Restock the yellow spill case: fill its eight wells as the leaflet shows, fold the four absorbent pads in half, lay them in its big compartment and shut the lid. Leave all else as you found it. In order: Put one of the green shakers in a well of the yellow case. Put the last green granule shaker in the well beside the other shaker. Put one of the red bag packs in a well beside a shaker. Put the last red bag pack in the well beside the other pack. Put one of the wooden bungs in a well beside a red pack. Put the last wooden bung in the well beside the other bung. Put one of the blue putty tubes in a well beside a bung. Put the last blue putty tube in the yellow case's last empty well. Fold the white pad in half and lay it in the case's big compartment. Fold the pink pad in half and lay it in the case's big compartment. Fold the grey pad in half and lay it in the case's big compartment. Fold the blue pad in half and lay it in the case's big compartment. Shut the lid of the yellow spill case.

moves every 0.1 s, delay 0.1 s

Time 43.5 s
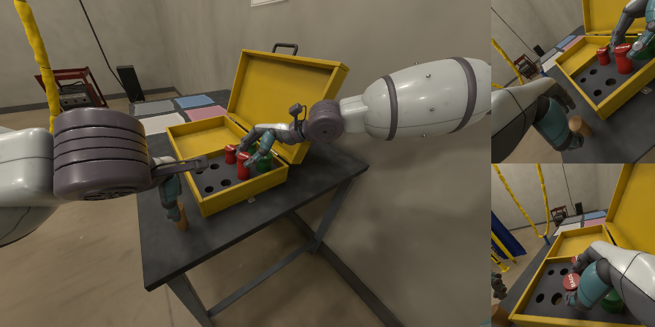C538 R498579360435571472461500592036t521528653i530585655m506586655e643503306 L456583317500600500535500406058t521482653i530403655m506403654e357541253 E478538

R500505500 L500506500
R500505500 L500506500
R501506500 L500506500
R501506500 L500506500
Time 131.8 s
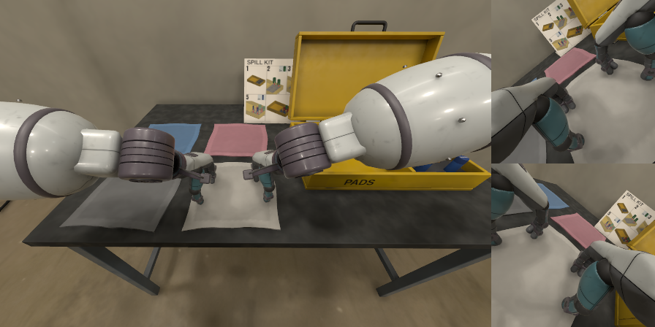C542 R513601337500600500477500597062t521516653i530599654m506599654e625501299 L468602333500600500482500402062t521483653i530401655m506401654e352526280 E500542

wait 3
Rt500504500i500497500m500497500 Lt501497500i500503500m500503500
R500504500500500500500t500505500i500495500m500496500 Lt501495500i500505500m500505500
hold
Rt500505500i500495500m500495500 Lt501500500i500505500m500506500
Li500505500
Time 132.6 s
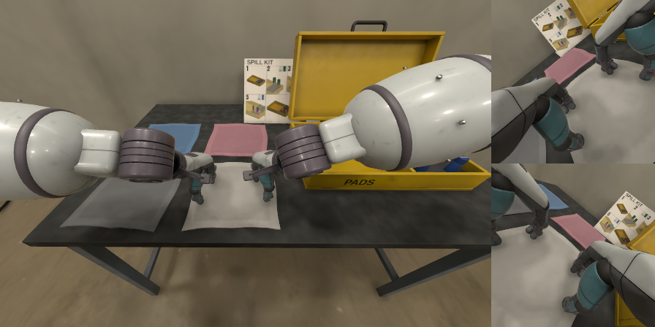C542 R513601337500600501477499597059t521518653i530597654m506598654e625501299 L468602334500600500482500402060t521483653i529403655m506403655e352526280 E500542

R500504499i500495500m500499500 L500503500i500505500m500506499
Rt500505500m500501500 L500503500499500500500i500505500m500506499
Ri500495500 L500504499i500505500m500506499
Ri500499500 Li500506500m500505500
Rt500505500 Li500501500m500505500
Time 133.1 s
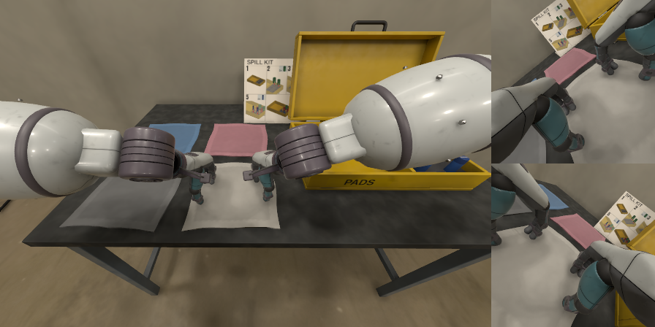C542 R513601337500600501477499597057t521520653i530596655m506598654e625501299 L468602334500600500482500402057t521484653i529405655m506408655e352526280 E500542

Lm500505500
Ri500499500 Lm500506499
Rt501507499i500495499m500498500 Lt501492500i501506499m500503499
R500503500t502520496i500487498m500493499 Lt502479498i500515498m500507498
Rt503533492i500478496m500489498 Lt503466494i500523495m500511496
R500504499t503533491i499478495m500487497 L499504500t503463491i500524494m501513496
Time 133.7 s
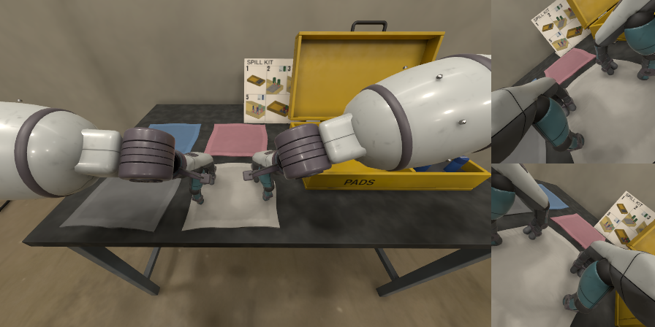C542 R513601337500600501477499597050t521526653i530594654m506597654e625501299 L468602334500600500482500402050t521481653i530409655m506411654e352526280 E500542

Rt502523493i499482496m500488498 Lt503471491i500520494m501513497
Rt501513496i500488497m500488498 Lt501484495i500515496m500510499
R501503499t500509498i500489498m500490499 Lt501490497i500512497m500508499
Rt500510497i500488497m500492499 L499503500t501488497i500513497m500508499
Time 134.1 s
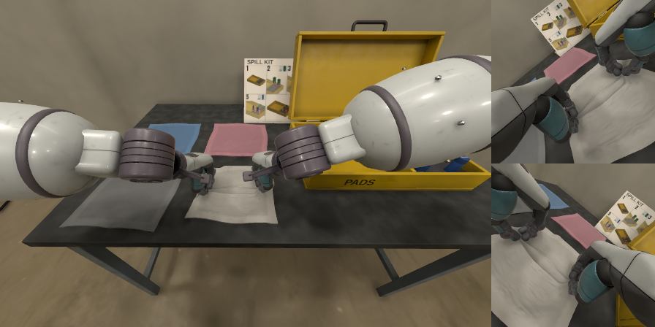C542 R512601337500600501476499597003t524555646i529575651m506583651e625501299 L468603333500600500482500402001t524449647i530429651m506426651e352526280 E500542

Rt500511496i499486496m500494499 L499504500t501486495i499514495m500509498
Rt501513495i500484495m500494499 Lt501485495i499516495m500510498
R501504500m500494500 Lt501483493i499517494m500510497
Rt501514494i500483494m500494499 Lm501510497
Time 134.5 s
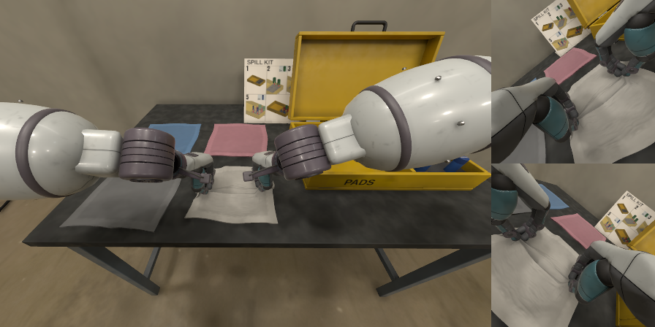C542 R512601337499600501476499597000t524556647i530574652m506575651e625501299 L468603334500600500482500402000t523449648i529430652m506430652e352526280 E500542

Rt500515494i499482494m500494499 Lt502481493i500518494m501510497
Rt500516494 L499504499i500518493m501510496
Ri499481493m500494498 Lt502480492i499519493m500511496
R501504499t501518493i499481493 Lt501482493i499519492m500511496
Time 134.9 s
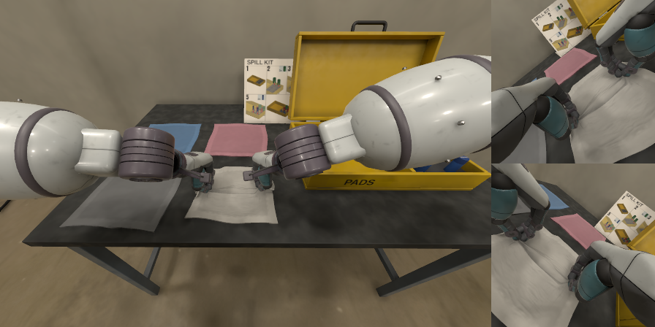C542 R512601337499600501477499597000t524556648i530573653m506573652e625501299 L468602334500600500482500402000t524445648i530433653m506434653e352526280 E500542

Rt501518492i499480493m501493498 Lt502482492
Li500520492m501508497
Rt501519491i499479492m501493498 Lt502481492m501507497
Rt501520491m500493498
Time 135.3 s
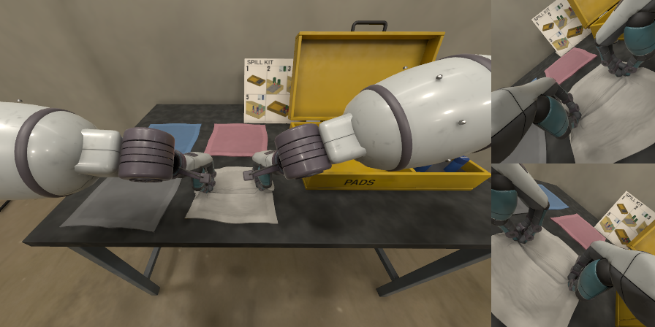C542 R512601337499600501477499597000t524557649i530572654m506571652e626501299 L468602334500600500482500402000t525444648i538438653m506441651e352526280 E500542

Ri499479491m500492497 Lt501480492i491514494m500506498
L500504499t501480491m500507498
Rt502521490i500478491 Li491516492
Rt502521490i500478491 Lt503479490i494520491m501507497
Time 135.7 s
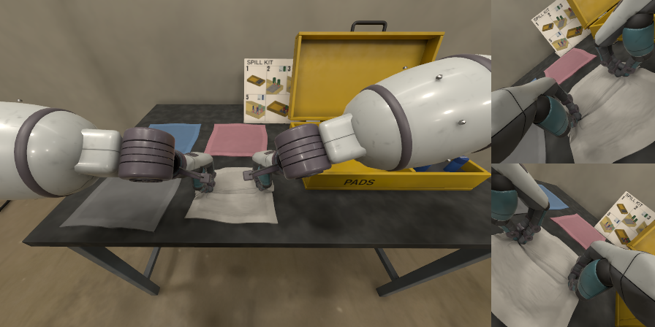C542 R512601337499600501476499597000t524557649i529572654m506571653e625501299 L468602334500600500482500402000t522443649i534437654m505442652e352526280 E500542

Lm502507496
Rm501492497 Li494520491m502507496
Li497522489m501508496
Li498523489
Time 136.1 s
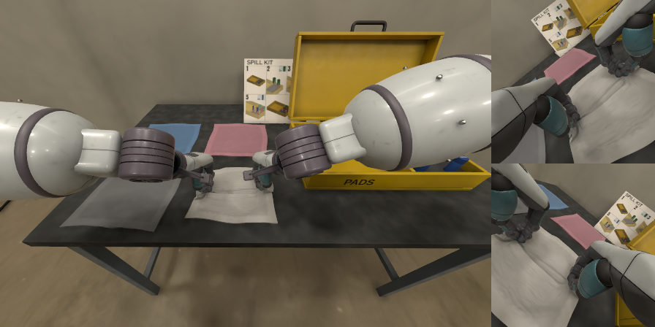C542 R512601337499600501477499597000t523559649i530570654m506570653e625501299 L468602333500600500482500402000t521442649i531436655m507442652e352526281 E500542

Rm500492496
Ri499479491 Lt505479490
hold
Li498523489
hold
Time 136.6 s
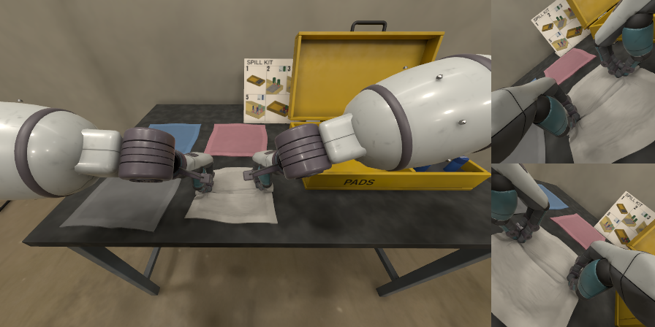C542 R513601337499600501477499597000t523558649i532569654m506570653e625501299 L468602333500600500482500402000t519442649i530436654m504443652e352526281 E500542

R500504499 L498503500
R499502499 L498501500
R499499499 L498498501
R500496499 L498495501
R500493499 L499493500
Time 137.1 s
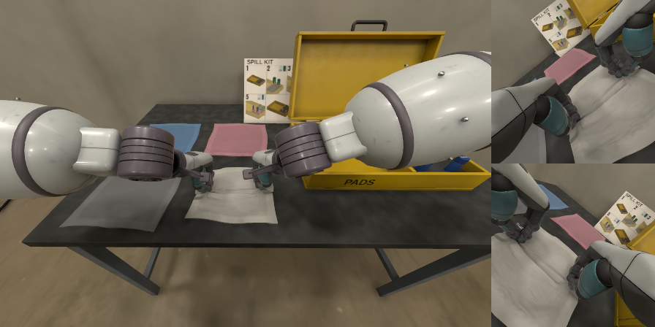C542 R512600337500600501477499597000t523559649i532569654m506569653e625500298 L468601333500600500482500402000t519442649i530436655m504443652e352526280 E500542

R500492500 L500491499
R500490500 L500490500
R500488500 L500488500e499490498
R500487500 L500487500
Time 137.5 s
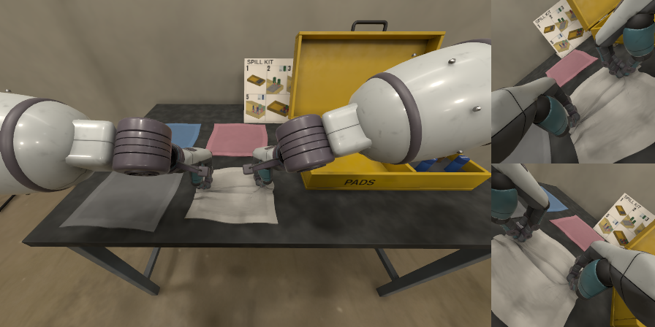C542 R512596337500600501477499597000t523559648i532569654m506568652e626498297 L468598333500600500482500402000t519442649i530436655m504443652e351524279 E500542

R500491500 L500491500
Li498522489m502503496
hold
Lt505482491i498520490m502503497
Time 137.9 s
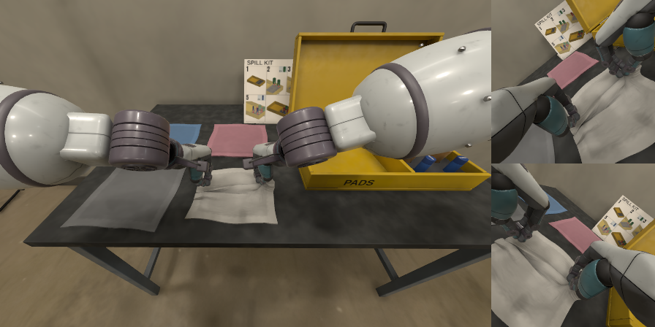C542 R512594337500600501477499597000t523559648i532569654m506568652e626496296 L468595333500600500482500402000t520441649i531436655m505442652e351522279 E500542

Lt503490495i499516493m501502499
Lt502497498i499511496m500499500
Lt501501499i498507497m499496501
L499502499t499517503i498492502m498482504
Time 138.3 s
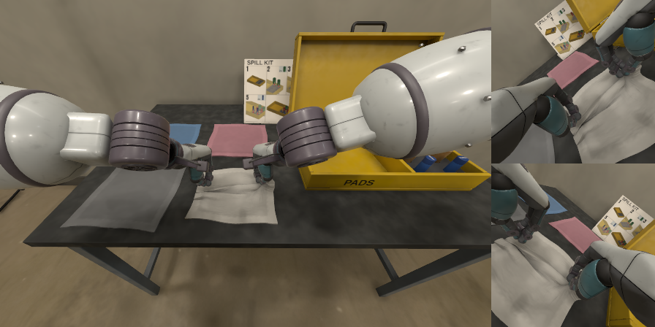C542 R512594337500600500477499597000t523559648i532569654m506568652e626496296 L468595334500600500482500402000t521442648i534436655m505441652e351522279 E500542

Lt499535504i500467504m498466505
Lt499541504i500463502m499463503
Lt500531501i500472499m501477499
Lt500516500i498488497m501487498
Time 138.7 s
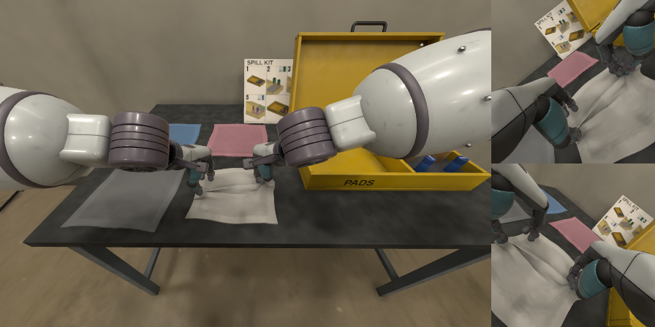C542 R512594337500600500477499597000t523559648i532569654m506568652e626496296 L468596333500600500482500402050t520476652i533405658m503406656e351523279 E500542

Lt501506500m501495499
Lt501501501
L500501500i499500500
L501502500m501500500
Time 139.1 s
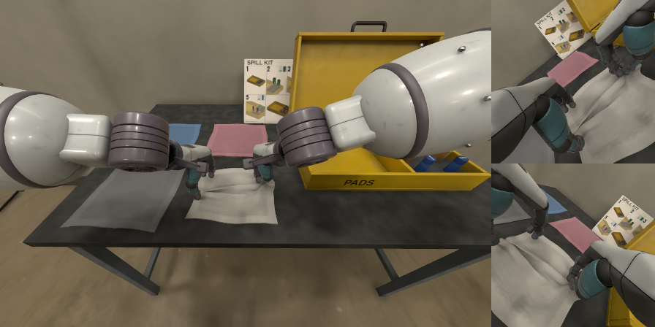C542 R512594337500600500477499597000t523559648i532569654m506568652e626496296 L468596333500600500482500402067t520486653i531398655m505399655e351523279 E500542

L501503501
L500505501
L500507500t501499500i500501499
L500507499
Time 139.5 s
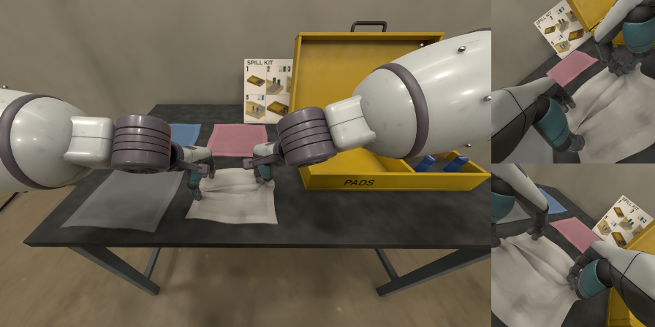C542 R512594337500600500477499597000t523559648i532569654m506568652e626496296 L468597333500600499482499402066t521486653i530399655m506399655e351523279 E500542

L500507499
L499507500
L499507500
L500506500
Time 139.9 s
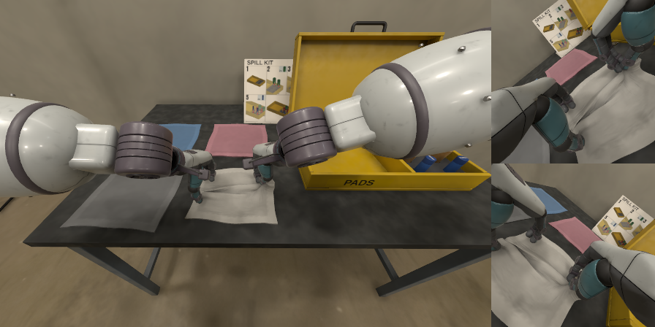C542 R512594337500600500477499597000t523559648i532569654m506568652e626496296 L468600333500600500482499402065t521485653i530400654m506399655e351525280 E500542

L500504500
L500502500
hold
hold
hold
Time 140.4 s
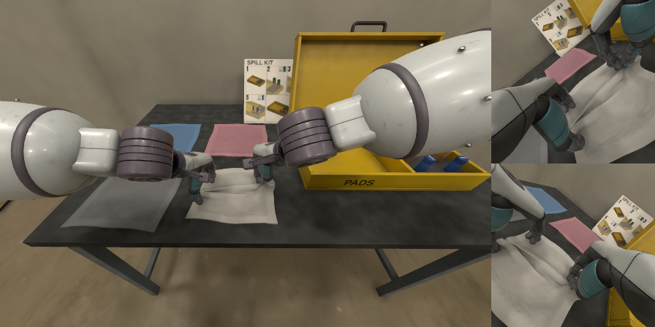C542 R512594337500600500477499597000t523559648i532569654m506568652e626496296 L468602333500600500482499402065t521485653i530400654m506399655e351526280 E500542

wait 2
L500501500
L500502500
L500502500
L500502500
L500502500
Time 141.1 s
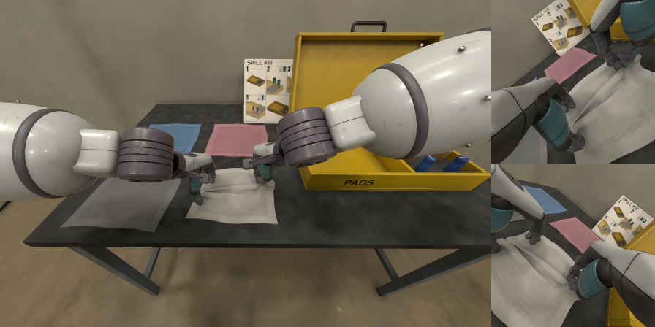C542 R512594337500600500477499597000t523559648i532569654m506568652e626496296 L468602333500600500482500402065t521485653i530400654m506399655e351527280 E500542

L500502500
hold
Li499500500m500501499
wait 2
Lt500503500i500496500m500497500
L500502500t500507500i500492500m501492500
Lt500512500i500487500m501487500
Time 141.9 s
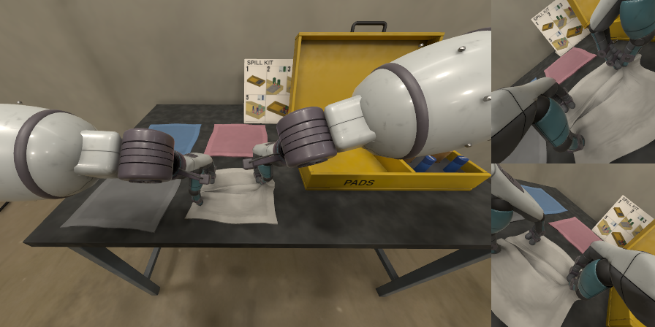C542 R512594337500600500477499597000t523559648i532569654m506568652e626496296 L468603333500600500482500402065t521485653i530399654m506399654e351527280 E500542

Lt500517500i500483500m501483500
Lt500520499i500481499m500481500
Lt500521498i500481498m500480499
L500502500t501521496i500483496m500480498
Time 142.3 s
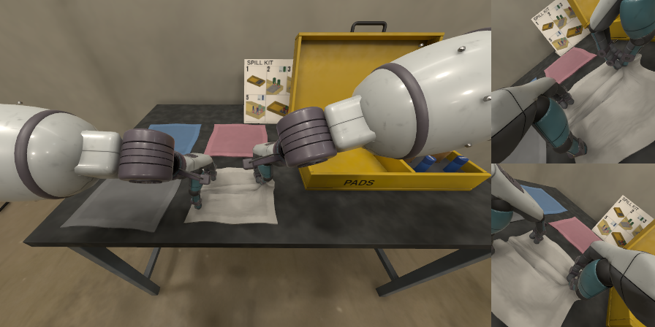C542 R512594337500600500477499597000t523559648i532569654m506568652e626496296 L468603333500600500482500402097t521500653i530382655m507383654e351527280 E500542

Lt501517495m499481498
Lt501511495i500499500m499484498
L500501500t500501499i500503502m499491499
L500501500t499494503i500505502m500497500
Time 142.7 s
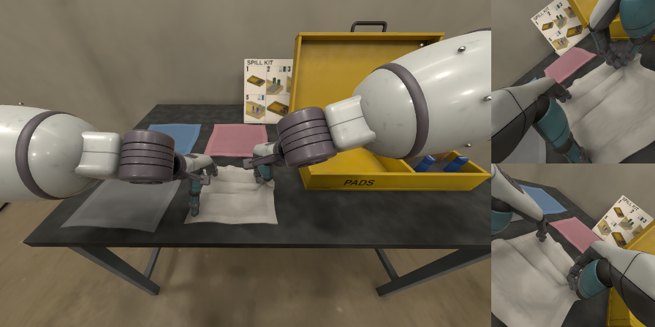C542 R512594337500600500477499597000t523559648i532569654m506568652e626496296 L468603333500600500482500402119t522522648i530365651m506360652e351527280 E500542

L500502500t500491504m500503501
L500502500t500494503i500503501m500508502
L500503500t500495501m500510502
L500502500t500495502m500511503
